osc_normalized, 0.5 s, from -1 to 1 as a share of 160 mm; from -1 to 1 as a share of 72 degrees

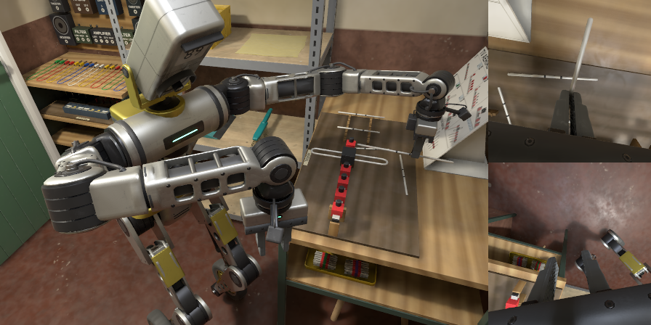R 455 -50 1011, 0 0 -100, -54 -84 0, 35. L 482 517 942, -1 -1 -100, 39 -92 0, 4. Base. Camera 743 -359 1547, -60 52 -61, 68 73 -5

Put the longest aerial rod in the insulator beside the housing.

[0.000, 0.000, 0.000, 0.000, 0.000, 0.000, 0.37, -0.120, 0.254, -0.224, -0.001, -0.003, 0.043, 1.00, 0.000, 0.000, 0.000]
